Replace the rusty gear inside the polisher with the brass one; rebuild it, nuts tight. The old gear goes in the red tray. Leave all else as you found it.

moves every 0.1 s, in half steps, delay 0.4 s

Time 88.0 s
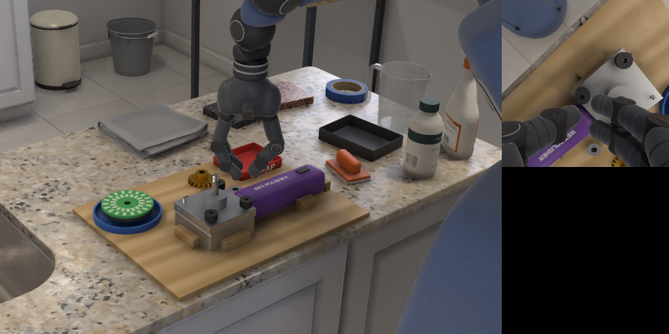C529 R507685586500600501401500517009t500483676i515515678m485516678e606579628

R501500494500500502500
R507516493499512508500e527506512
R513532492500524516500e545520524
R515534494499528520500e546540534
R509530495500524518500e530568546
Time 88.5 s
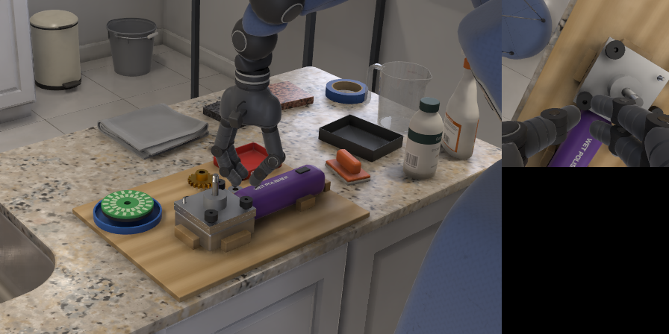C529 R508688585500600500408500540009t500483676i515515678m485516678e606583631

R500526498499516510500e509568540
R494526497500500502500e495550525
R496516497506462499500
R501514496510426497500i500503502
R503512496512406498500i500504503
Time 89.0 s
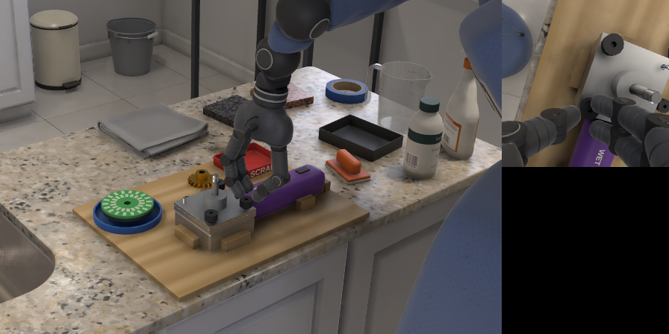C529 R510695585487599501418489556009t500483676i515515678m485516678e613590637

R502512498514402498500t500502499i500503502m500499500e502496498
R500512498515402496500t500504498i500501501m500497499e499488494
R500512498515402496500e497490494
R500512498515402496500e497496495
R500510498517400496500e496494497
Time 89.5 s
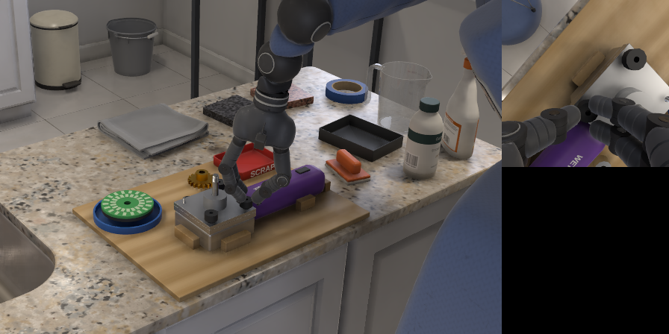C529 R509697585485599501402485510008t500483676i515513675m485516678e614595640

R500510498517398496500e495492495
R500512498516398498500e497492495
R500512498516398498500t500503500i500501503m500499500e497492494
R500512498516398498500t500504499i500501503e497492494
R500512498516398498500t500504499m500498499e495492493
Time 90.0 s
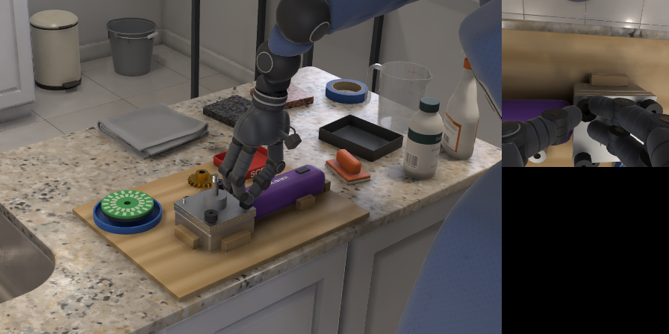C529 R509697586485599501424489436005t500485675i515512674m485513677e614592638

R500512500516398498500t500505498i500501503m500498499e495492495
R498512500516398498500i500501503m500497499e495492493
R498512500516398498500t500503499i500501503e497492494
R496510499516398500500i500502503m500499500e499492494
R496510497516398500500t500502499e499490496
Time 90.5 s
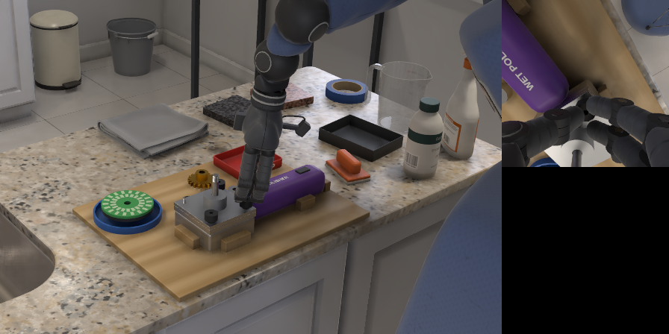C529 R509697585486599500513502401001t500488675i515510673m485512676e614588636

R496510497516398500500t500501500i500504504m500501500e499490494
R495510495514398500500t500499500i500505504e501492494
R495510495514398500500m500501500e503492494
R497508494514398500500t500498501i500506505m500501501e501492496
R497508494514398500500e501492496
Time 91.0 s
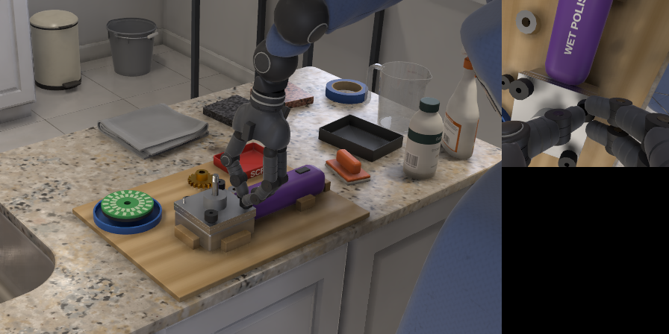C529 R509697585487599501586512450000t500488675i515509673m485511676e613583633

R499508492514398500500t500501500i500504504m500499500e503492496
R501510492514396500500t500501500e503492494
R501510492514398498500t500499500i500505503m500499500e501494496
R501510494512398498500m500500501e503494494
R501510494512398498500t500498501i500506504m500501501e503492494
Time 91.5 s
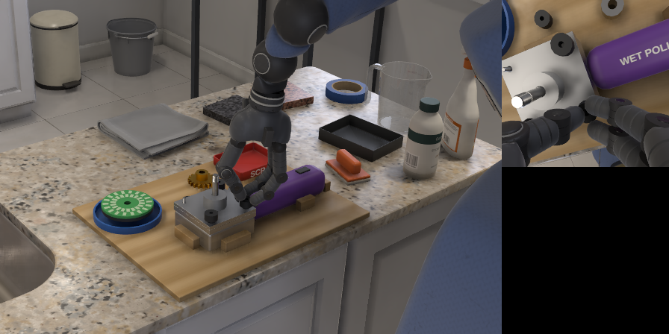C529 R508697585486599502592512537001t500487675i515509674m485513677e613579630

R503510494512398498500t500497501e503492494
R503510494514396498500t500498501i500505503e503492496
R503510496514398498500e503492494
R503510496510416497500t500497501i500505503e501494496
R501510496506450499500
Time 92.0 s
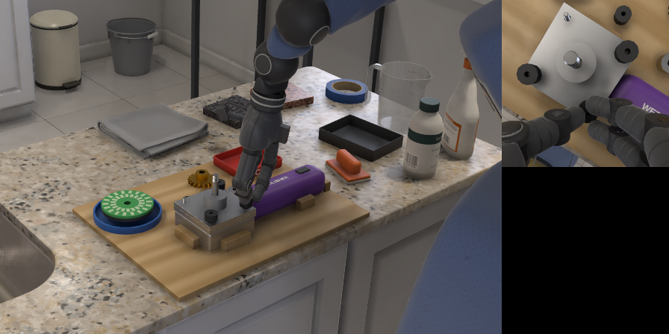C529 R509697585486599502527502596001t500488674i515510674m485514677e614574627

R501510496502476498500i500504503
R499508496500488498500t500499501i500503503m500498499
R499508496500488498500t500500501i500502503m500497499
R499508496502488498500t500502500i500501502
R501510494502488498500t500501500i500502502
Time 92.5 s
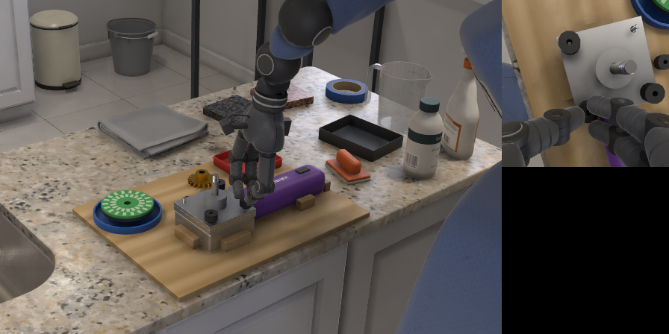C529 R509697585485599502461493592002t500488674i515511675m485514678e615571624

R501510494502488498500i500503502m500498499
R499510496500488498500t500499501m500499500
R499510496500488498500t500498501i500504502
R499510496502488498500t500497501i500504503m500499500
R499510496502488498500m500500499
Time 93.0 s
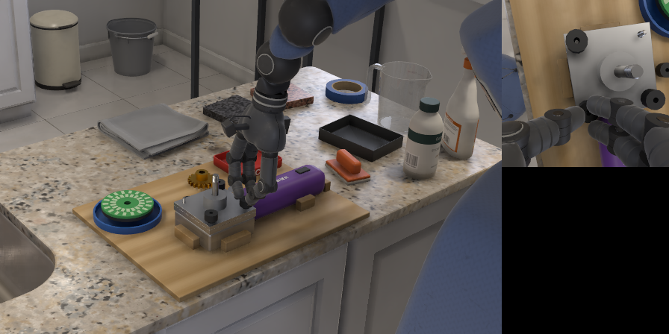C529 R509697585486599502453492588001t500488675i515511675m485514678e615571624

R499510496502488498500m500501500
R499510496500488498500m500500499
R501508494500488498500t500500501i500503503m500498500
R501510496502488498500t500502500i500501502m500496499
R499510494502488498500t500503500e495494495
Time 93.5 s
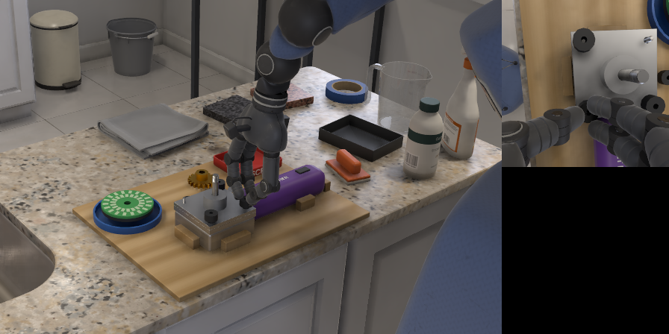C529 R509697585486599502445491583002t500488675i515511675m485514677e615570624

R499510494502486498500t500502500m500497499e496484487
R499510494500486498500t500500501i500502502m500498499e495478481
R495512489500486498500t500498501i500503503m500499500e488454456
R494516485500486498500e474416410
R496514487502488498500t500497501i500504503m500499500e465392370
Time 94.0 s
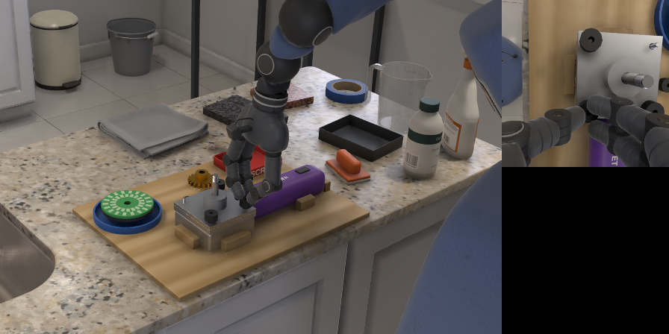C529 R509697585486599502438490578001t500488675i515511675m485514678e615569623

R499506494502490500500m500499500e471404373
R501492496t500496502e492444422
R502484498498512500500e513494496
R502488498492548499500t500496501m500498499e528552578
R502492500488580500500e524576604
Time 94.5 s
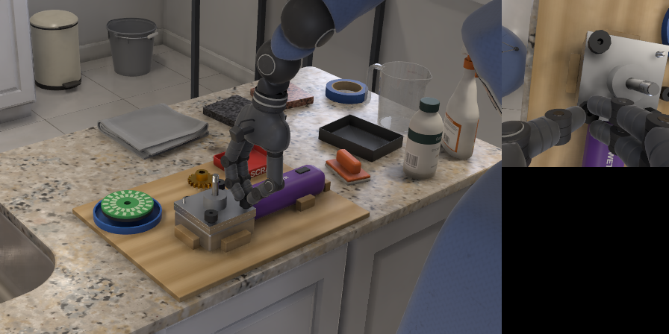C529 R510697585486599501430489570002t500489675i515511675m485516678e612551604

R500496500486596500500t500498500e512558574
R497496495486600500500
R495496491486600500500e497520522
R497498495488600500500m500501500e499518520
R498498498486600500500
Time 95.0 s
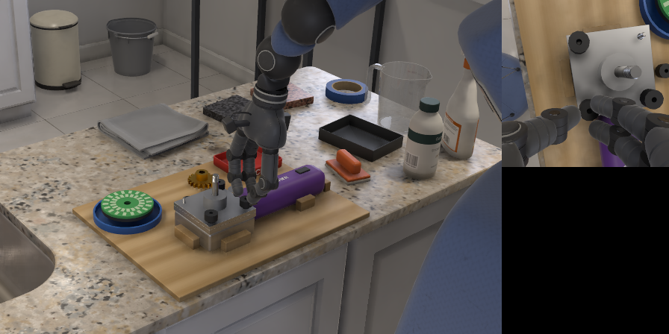C529 R510695585486599501461494592009t500483676i515515678m485515678e615553606

R500500500486600500500e501522524
R498498502486600500500
R498498498486600500500e499518520
R498498498486600500500
R498498498488600500500e502520518
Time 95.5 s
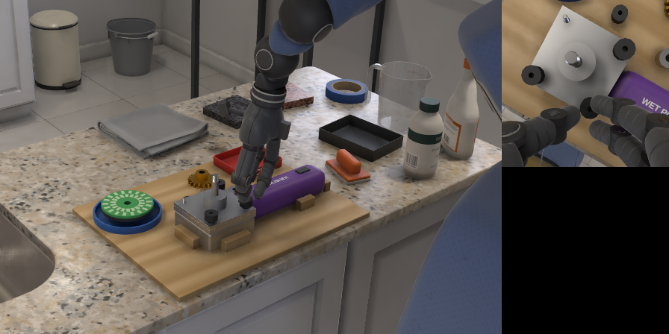C529 R509695584486599501540505592009t500483676i515515678m485515678e615559613

R498498500488600500500
R500498500486600500500e504520519
R500498500486600502500
R502500500488600500500e503520521
R502500500486602500500
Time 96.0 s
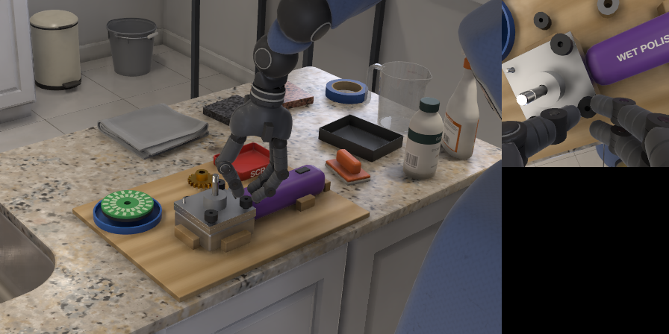C529 R509695585487599501598513515010t500483676i515515678m485516678e615563618

R500498498486600500500e502520516
R502498498486600500500
R503498496486600500500e502518516
R502498498486600500500
R502498498486600500500e502518516
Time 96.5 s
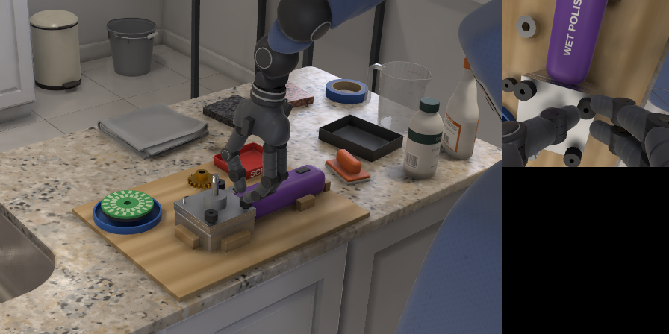C529 R509695586486599501571511431010t500483676i515515678m485516678e616569622

R503498496486600500500
R503498496488600500500e502520514
R503500496488600500500e502520514
R501498496486600502500
R501498494486600502500e502520516
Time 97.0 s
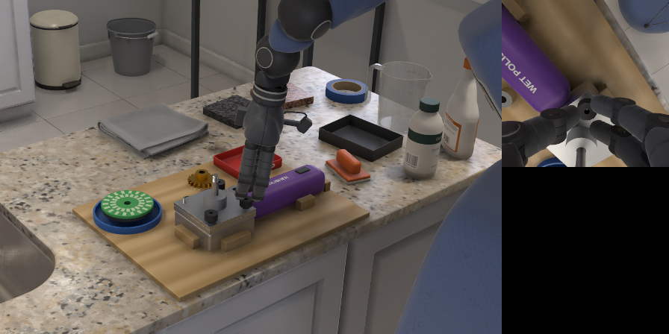C529 R509695586486599501498501400010t500483676i515515678m485516678e616573626

R503500494486600500500
R501498494486600500500e499516510
R501498494486600500500
R501498494486596500500e500516512
R501498496490570501500
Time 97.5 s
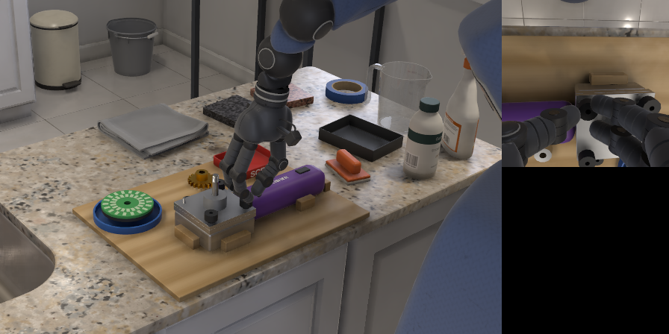C529 R510695585486599501416489447010t500483676i515515678m485516678e617578630

R499498496494540501500
R499498496498524500500
R501498496498522500500
R499498496498522500500
R501498496496520499500
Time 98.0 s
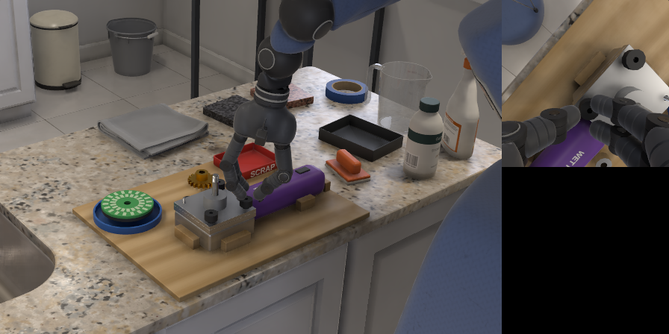C529 R510695585486599501403486522010t500483676i515515678m485516678e616581632

R501498496496520499500e504504503
R500498498498522502500
R499496496498522502500
R499498494498522500500e495536522
R501498496498520500500e488574543
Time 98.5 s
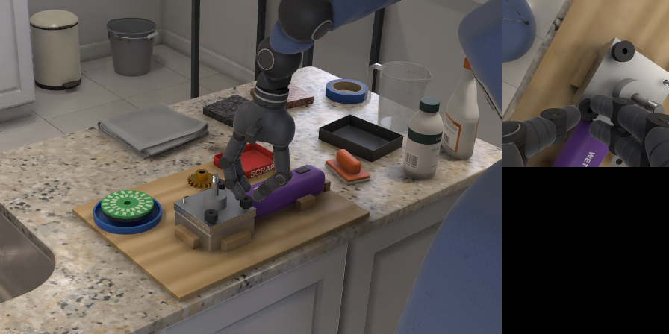C529 R510695585487599501409488540010t500483676i515515678m485516678e615582632

R500500500498512500500e493568539
hold
hold
hold
hold
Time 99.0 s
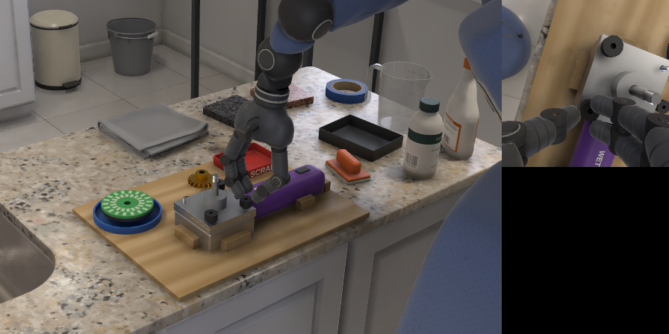C529 R510695584486599501419488557010t500483676i515515678m485516678e614589636

hold
R498512500500502500500e494530513
R496524499502496500500e489548523
R496520499506462499500
R500514498510426497500i500502502
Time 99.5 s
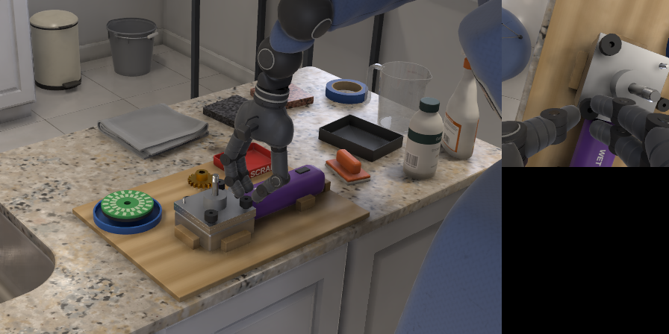C529 R510695584486599501419488557010t500483676i515515678m485516678e614592638

R502512498514406498500i500503503
R502512498514402498500i500504504e502498498
R500512498515402496500e499492496
R500512498515402496500i500505504e497492495
R500514498515402496500i500506505e497494495
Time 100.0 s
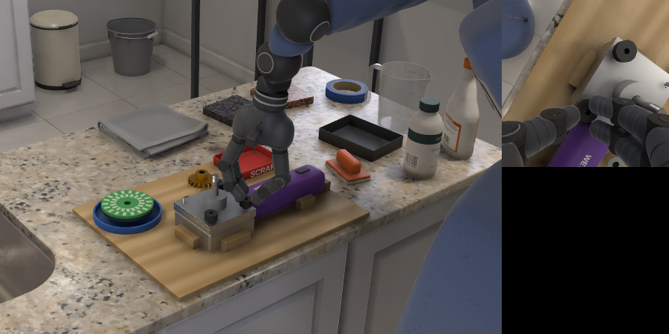C529 R509697585485599501405486527009t500483676i515513675m485516678e613597641

R500514498517402496500e497494495
R500514498517400496500i500507506e495494495
R500514498516398498500i500508506e495494495
R500516498516398498500i500509507e495492495
R500516498518398498500i500510507e493494495
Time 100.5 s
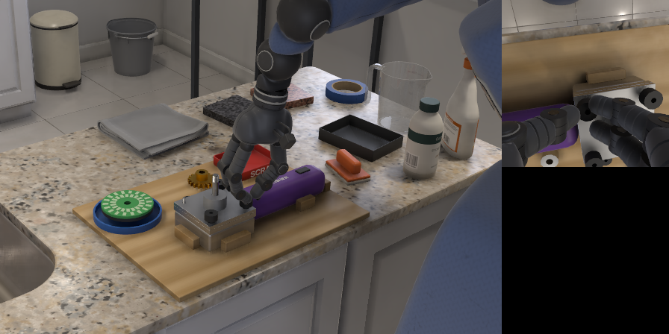C529 R509696586485599500419488443009t500483676i515513675m485516678e614594639

R500518498518398498500i500512507e493494495
R500518500516398498500i500513507e495494495
R500518500516398498500i500515507e495494495
R498518500516400498500i500516507e495496495
R498518498516400500500i500517508e497496495
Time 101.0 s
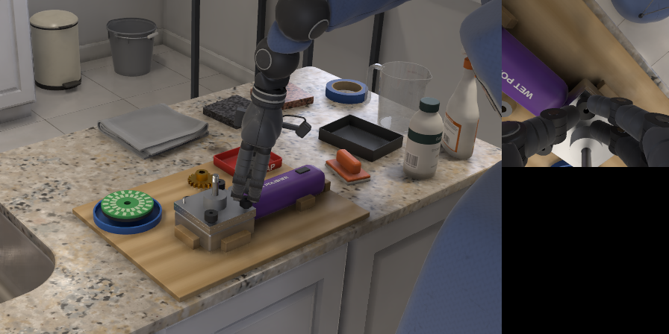C529 R508696585486599500495500400008t500483676i515511676m485516678e614590637

R498518498516398500500i500518508e499494496
R498520498516398500500i500519508e499494496
R499520496516398500500i500520508e500496498
R499518496514398502500i500521508e502496498
R499518496514398500500i500522508e502496500
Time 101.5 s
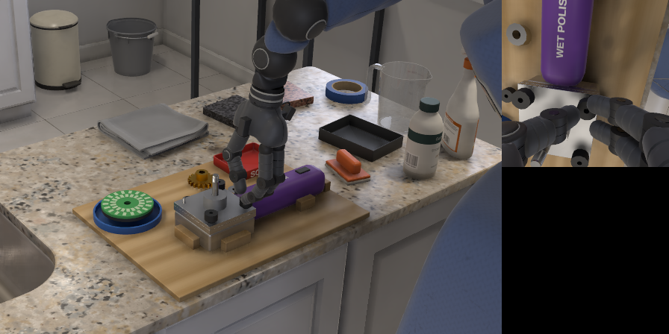C529 R508695585487599500575510434008t500483676i515511676m485516678e614586635

R499518496514398500500i500523508e502498498
R501518496514400500500i500523508e504498499
R501518496512398500500i500524508e506498501
R501518496512398500500i500524508e504498501
R503518496512398500500i500524508e504498499
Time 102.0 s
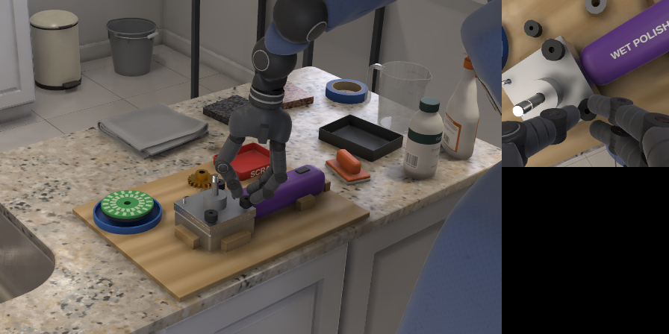C529 R508696585487599502598513512008t500483676i515512677m485516678e613581631

R503518496512398498500i500525508e502498498
R502518498512400498500e502498498
R500516498512398498500e502496498
R502516498512398498500i500525507e502496498
R500516498510418497500i500526507
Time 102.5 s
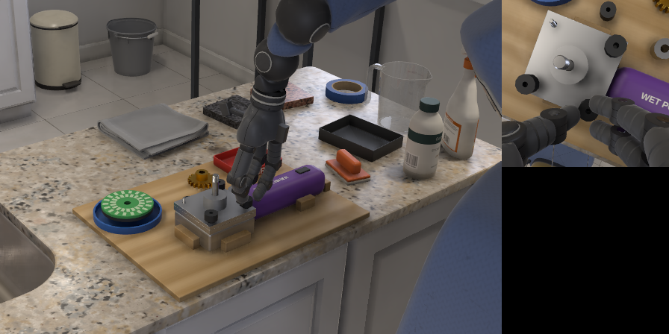C529 R509696584486599502543504590009t500483676i515513677m485516678e614577629

R498516500506452499500
R496516499502478498500
R496516499500488498500
R496516499500488498500
R496516499500488498500
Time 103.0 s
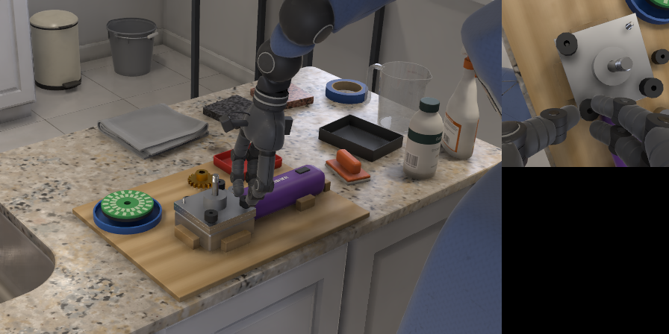C529 R510696584486599502465493593010t500483676i515516678m485516678e615573626

R496516497500490498500
R496516497500490498500
R496516497500488498500
R496516499500488498500
R496516499500488498500
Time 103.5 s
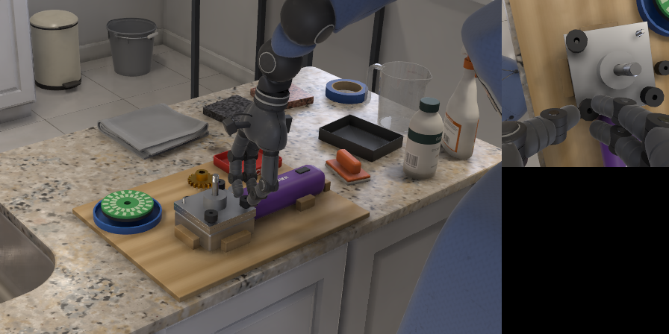C529 R510696584485599502455492589010t500483676i515516678m485516678e615573626

R496516497501490496500
R494516497501490496500
R494516497500488498500
R496516497500488498500i500520506
R501500496502488498500i500488497e500496498
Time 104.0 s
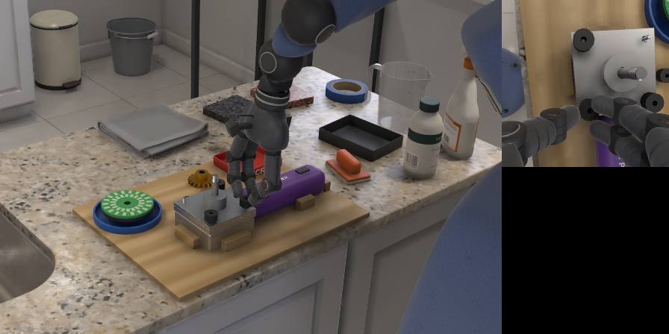C529 R510696584485599502447491584010t500483676i515516678m485516678e616573626

R499496494502488500500i500484495m500499500e501486490
R499498494502488500500i500482494m500498500e500476482
R501498496502490500500t500502500i500489496e501468476
R497498494502488500500e495452459
R494502487500488500500i500495498e485420419
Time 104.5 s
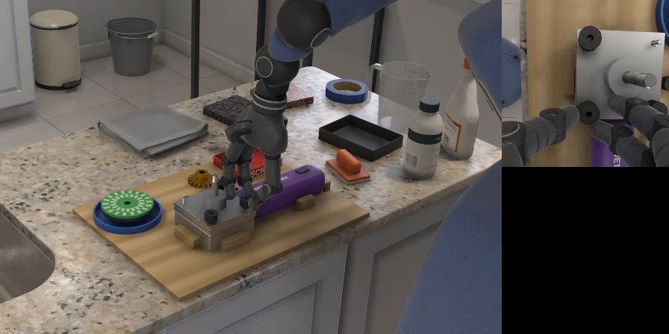C529 R509698585486599501438490578019t500482677i515530683m485517678e614573626

R496502487500488500500i500494498m500497500e478392378
R501494494502490500500e480390362
R504480499i500495499e497428407
R504472499500504502500t500502499m500494498e518474472
R504478501494540501500i500496499m500492498e529530552
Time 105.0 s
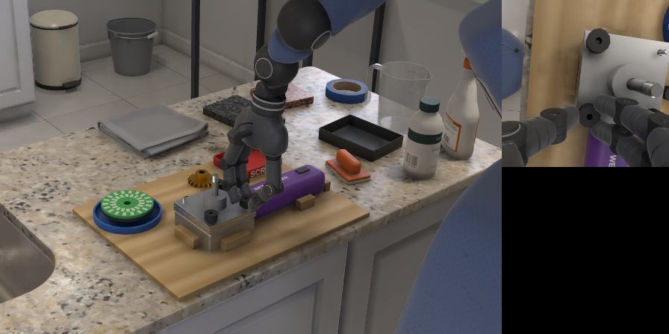C529 R509699584487599501431490572013t500482677i515518678m485518678e613561614

R502490500488576502500t500500499i500501500e522550574
R498498500486596502500t500499500m500500499
R495496495486600500500m500502500
R495496491486600500500m500503500e499522524
R497496494486600500500e501520522
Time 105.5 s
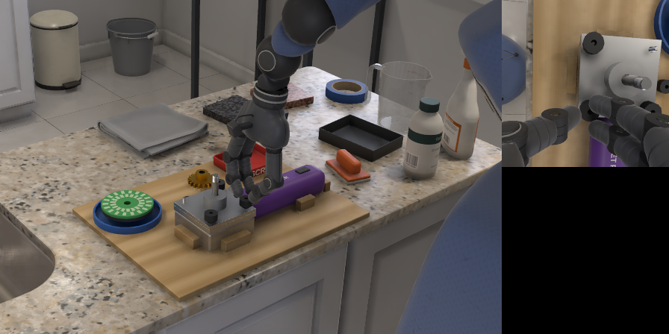C529 R510695584486599502443491581006t500484676i515513677m485514678e613547598

R500498498486600500500
R498500500486600502500i500501500e502522527
R498500502486600502500
R498498498486600500500e499520522
R498498498486600500500
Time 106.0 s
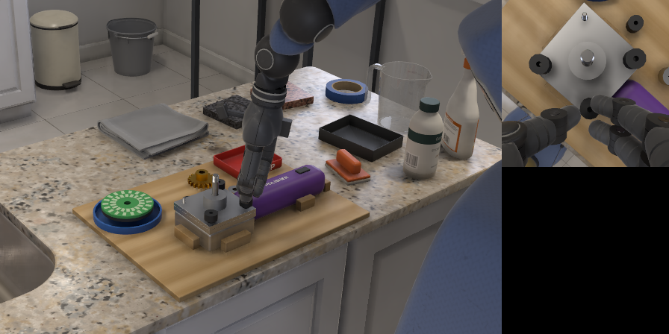C529 R509694584486599501529503596009t500483676i515515678m485515678e615554608

R498496498486600500500e501520520
R500498500486600500500
R500498500486600500500e501520520
R500500500488600500500
R500498500488600500500e502520518
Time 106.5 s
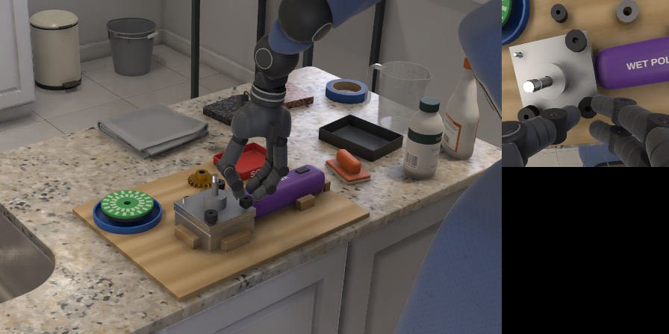C529 R509695585486599501593513535010t500483676i515516678m485515678e615559613

R502498500486600500500
R502498498486600502500e505522521
R502498498486600502500
R502500498486598500500e502520516
R502500498486598500500
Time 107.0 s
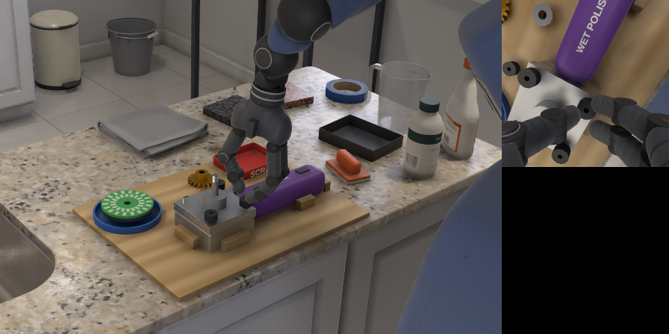C529 R509695586486599501584512448010t500483676i515516678m485515678e615564618

R501498496486600500500e502518516
R503498496486600500500
R503498496486600500500e502520516
R503498496486600500500
R503498496486600500500e502518516
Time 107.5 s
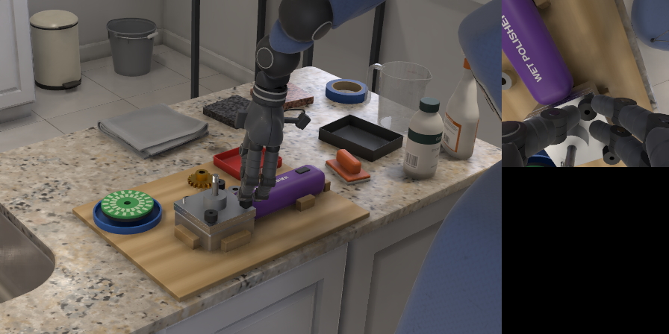C529 R509695586486599501511503401010t500483676i515516678m485515678e617569623

R501498496486600500500
R501498494486600502500e500520514
R501498494486600502500
R501498494486600500500e500518512
R501498494486598500500
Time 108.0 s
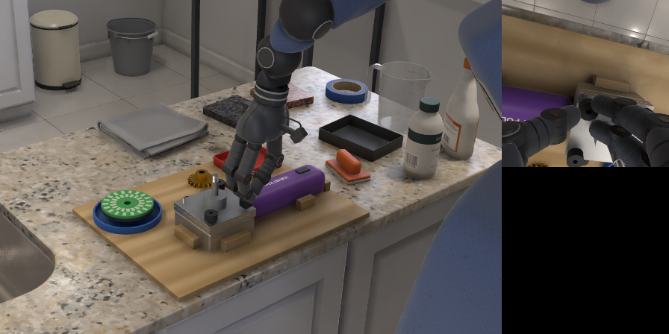C529 R510695586486599501429491430010t500483676i515516678m485515678e617573626

R499498494490574501500
R501498496496540501500e501508506
R500498498498520500500
R501496496498514500500
R499498496498514500500
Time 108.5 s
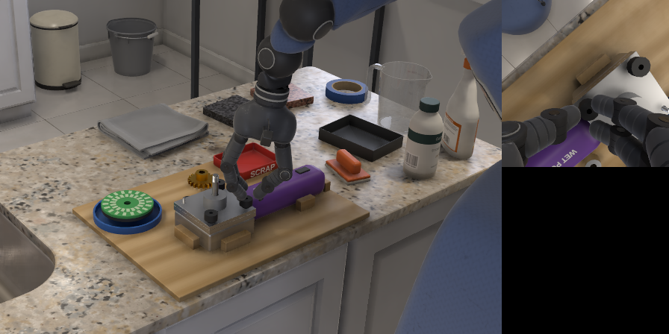C529 R510695585486599501402486512010t500483676i515516678m485515678e616577629

R498498498498514500500
R498498498498516500500
R501498496498516500500
R501498496498514500500
R501498496498514500500
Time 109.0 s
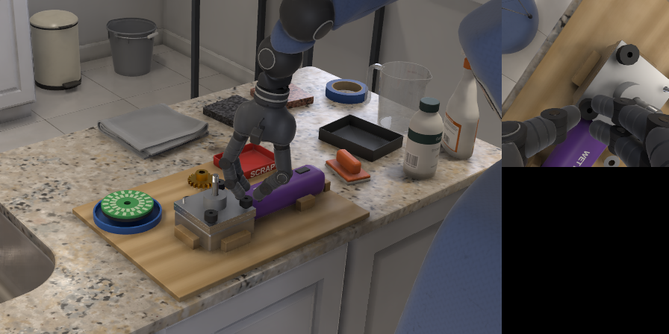C529 R510695585486599501406487531010t500483676i515516678m485515678e616578630

R501498496498514500500e504502503
R501498496498516502500
R499498496498516502500
R499498496498514500500e498522514
R499498496498514500500e489564539
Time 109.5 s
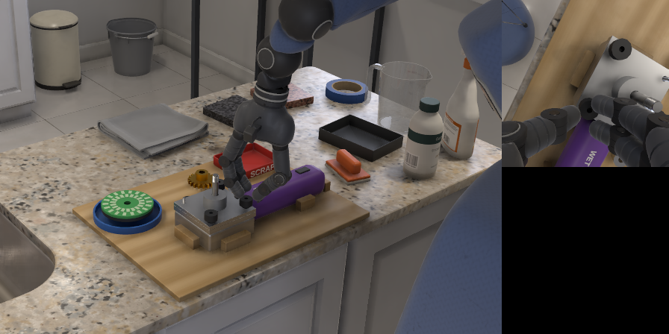C529 R510695585487599501411487544010t500483676i515516678m485515678e616579631

R500498498498514500500e486598557
R502500500500510500500e490578543
hold
hold
hold
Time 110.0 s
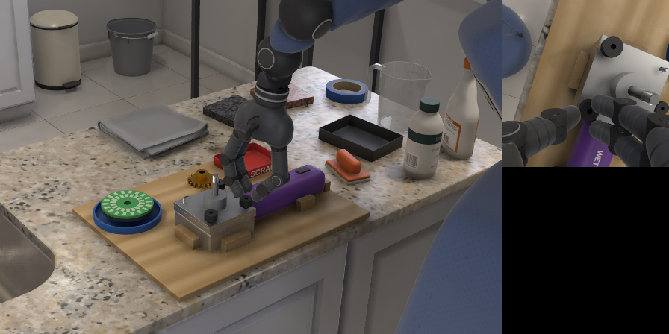C529 R510695584486599501418488556010t500483676i515516678m485515678e615584634

hold
hold
hold
R498498500
R498498498
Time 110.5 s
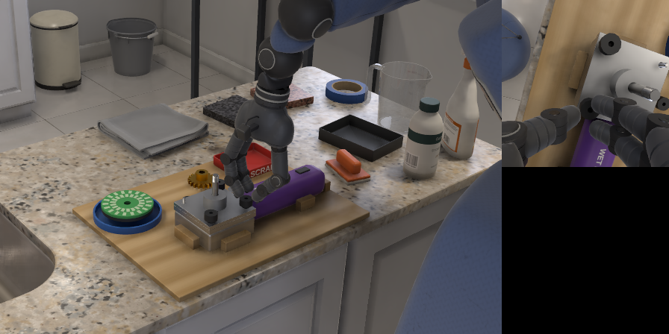C529 R510695584486599502419488558010t500483676i515516678m485515678e614594639

hold
hold
hold
R498510498
R496522497500494500500
R498518498504462499500
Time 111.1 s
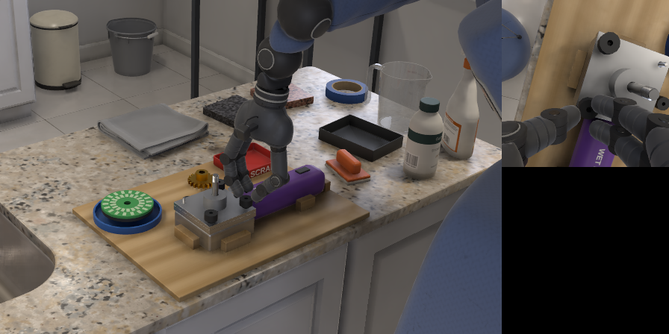C529 R510695585486599501419488558010t500483676i515516678m485515678e613594639

R500506500510426499500
R502504500514406500500i500500501
R500504500514402498500e504496499
R500504498514404498500
R500504498514404498500m500500501e503490496
R500504498514402498500i500499501
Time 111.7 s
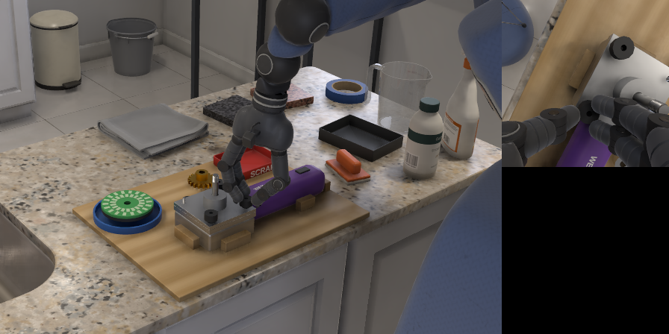C529 R509697585486599501407487535010t500483676i515516677m485515678e613595640

R500502498514402498500i500498501e503490496
R500502498516400498500t500501500
R500502498516398500500e503490494
R498502498514398498500t500502500i500497499m500501500
R498502498514398498500e501490494
